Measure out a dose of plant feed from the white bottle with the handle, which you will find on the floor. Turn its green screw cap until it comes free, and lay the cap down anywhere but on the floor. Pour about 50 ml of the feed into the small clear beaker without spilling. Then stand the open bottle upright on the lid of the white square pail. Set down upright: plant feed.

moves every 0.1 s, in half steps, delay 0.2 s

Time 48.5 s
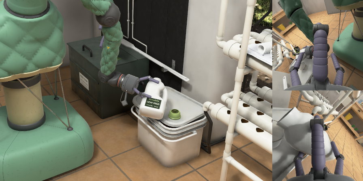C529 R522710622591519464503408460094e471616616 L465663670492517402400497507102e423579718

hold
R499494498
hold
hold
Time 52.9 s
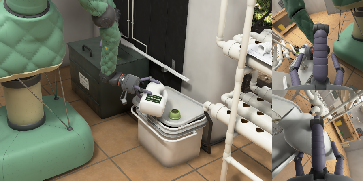C529 R522709622590515459511402486094e466617617 L465663670492517402400497507102e422579718

R500496500497500499500
R500494500496500500500
R500494500494500501500
R500492500492500502500
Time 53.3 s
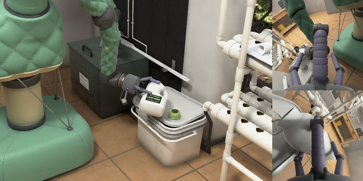C529 R522709622590515459511401487094e466618617 L465663670492517402400497507102e422579718

hold
R498494501494500501500
hold
R500494500
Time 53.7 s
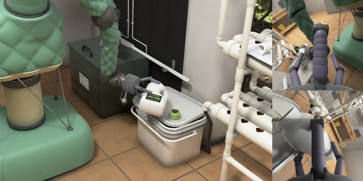C529 R522709622590514459512401491094e466618618 L465663670492517402400497507102e422579718

hold
R500494500
hold
hold
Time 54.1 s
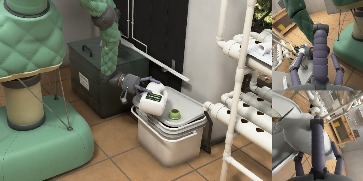C529 R522709622590514459512401491094e466618618 L465663670492517402400497507102e422579718

hold
hold
hold
hold
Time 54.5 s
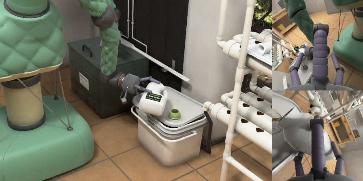C529 R522709622590514459512401491094e466618618 L465663670492517402400497507102e422579718

hold
hold
R500496500502500499500
R499498498508500498500
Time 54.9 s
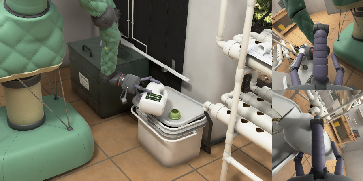C529 R522709622590514459512401491094e466618618 L465663670492517402400497507102e422579718

R498502496516500497500
R497506495523500494500
R497510495527500492500
R498508496527500492500
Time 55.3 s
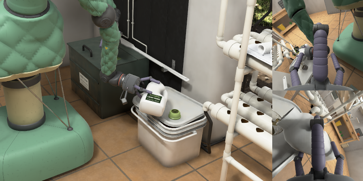C529 R522710622590516460510402483094e466618617 L465663670492517402400497507102e422579718

R498502496523500494500
R499498498515500495500
hold
hold
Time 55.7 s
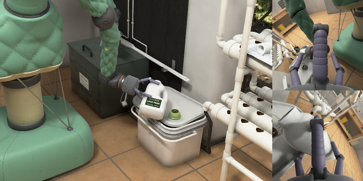C529 R522711621591518462506405469094e467618615 L465663670492517402400497507102e422579718

hold
hold
hold
hold
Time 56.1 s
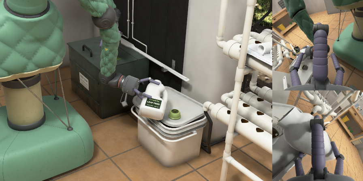C529 R522711622591518462505405468094e467618615 L465663670492517402400497507102e422579718

hold
hold
hold
hold
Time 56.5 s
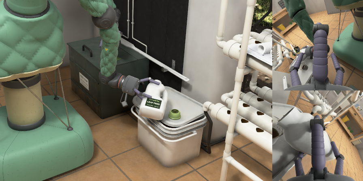C529 R522711622591518462505405468094e467618615 L465663670492517402400497507102e422579718

hold
hold
hold
hold
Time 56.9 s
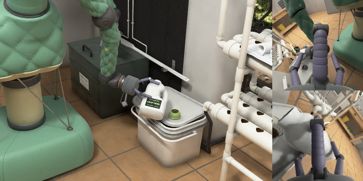C529 R522711622591518462505405468094e467618615 L465663670492517402400497507102e422579718

hold
hold
hold
hold
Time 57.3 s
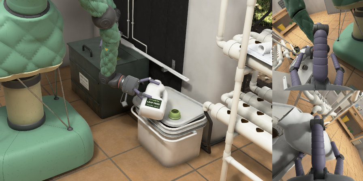C529 R522711622591518462505405468094e467618615 L465663670492517402400497507102e422579718

hold
R498486501505500497500
R497478499512500497500
R499464498520500495500
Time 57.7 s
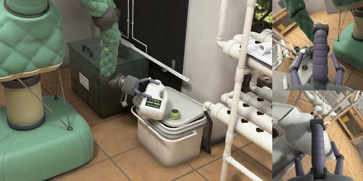C529 R522711622591518463505406467094e467617615 L465663670492517402400497507102e422580718

R499454498525500493500
R502440499532498492500
R503430501533496491500
R512424503539492493500
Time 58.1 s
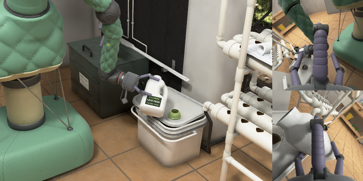C529 R522704621592520466502411454094e472609615 L465663670492517402400497507102e423580718

R521426508540488495500
R529436511541482499500
R534448513539478499500
R537460514538474502500
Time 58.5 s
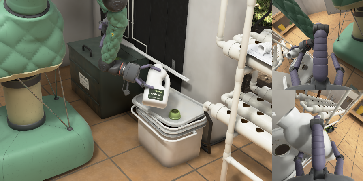C529 R526691623595525480505427432094e480595610 L465663670492517402400497507102e423580718

R539470513538474502500
R538478516538474502500
R538484516538474502500
R538488516538472502500
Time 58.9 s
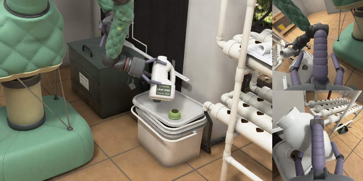C529 R532687626596529501517445419094e486587601 L465663670492517402400497507102e422580718

R538494516538472502500
R537506514538472502500
R537520514538474502500
R537530514539474504500
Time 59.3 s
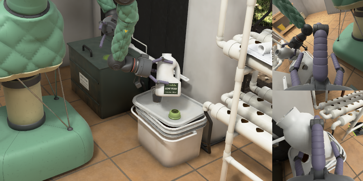C529 R538687628594528520530463412094e488586590 L465663670492517402400497507102e422579718

R537536514539474504500
R537532514537474503500
R533530514534476502500
R525538511525480502500
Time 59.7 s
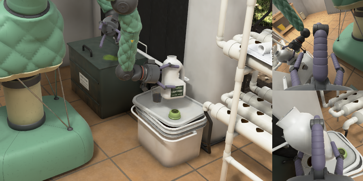C529 R545693631589523540544485412094e487595582 L465663670492517402400497507102e422579718

R516552506518486501500
R508560503
R503556501504498500500
R500542500
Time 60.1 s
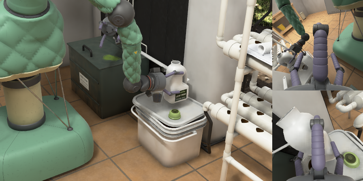C529 R549701632584517551553496415094e483607580 L465663670492517402400497507102e422579718

R499526498
R499512498
R497506499
R498504501
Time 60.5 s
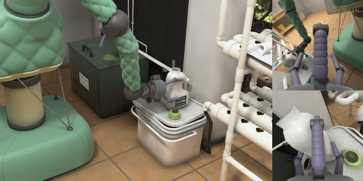C529 R549708632584517551552497415094e480613582 L465663670492517402400497507102e423579718

hold
hold
hold
hold
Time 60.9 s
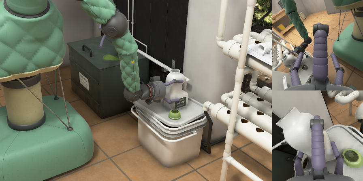C529 R549709632584517551552497415094e479615582 L465663670492517402400497507102e422579718

R500496500500500500510
hold
hold
hold
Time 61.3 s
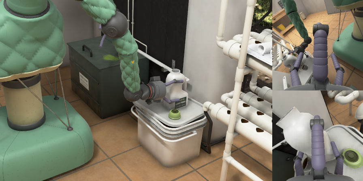C529 R549709632584518551552497415094e479615582 L465663670492517402400497507102e422579718

hold
hold
R490494493
R477492484
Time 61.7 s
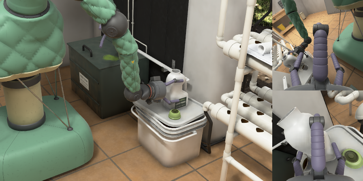C529 R549709632584517551552497415102e479614582 L465663670492517402400497507102e422580718

R459488473
R439486464
R427474457
R418458452
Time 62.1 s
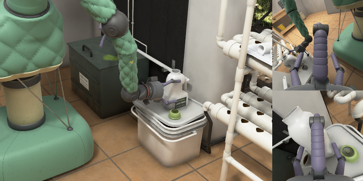C529 R543707628584518551552497415102e480612578 L465663670492517402400497507102e423580718

R420442451
R426432455
R437434463
R449442471
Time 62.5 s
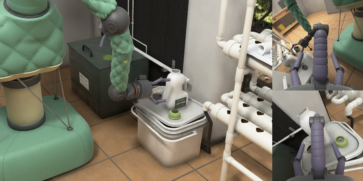C529 R530700620584518551552497415102e481604568 L465663670492517402400497507102e423580718

R465458481
R482476489
hold
L498496501
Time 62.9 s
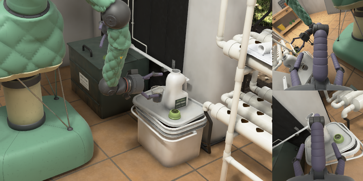C529 R523692616584518551552497415102e482598562 L465663670492517402400497507102e423580718

R498496501
hold
hold
hold
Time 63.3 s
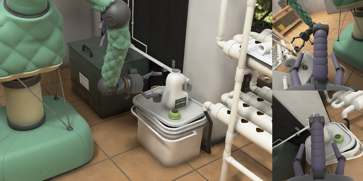C529 R523692616584518551552497415102e482598561 L465663670492517402400497507102e423579718

hold
hold
hold
hold
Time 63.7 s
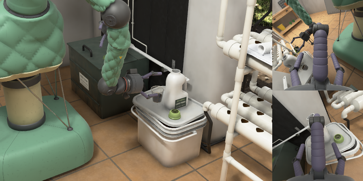C529 R523692616584518551552497415102e482598561 L465663670492517402400497507102e422579718

hold
hold
hold
hold
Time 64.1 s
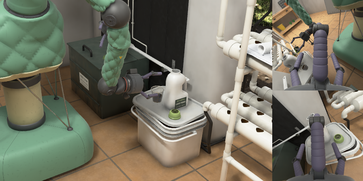C529 R523692616584518551552497415102e482598561 L465663670492517402400497507102e422579718

hold
hold
hold
hold
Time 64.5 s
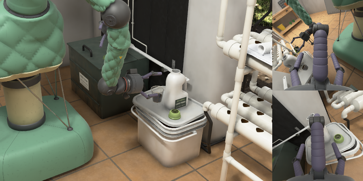C529 R523692616584518551552497415102e482598561 L465663670492517402400497507102e422579718

done
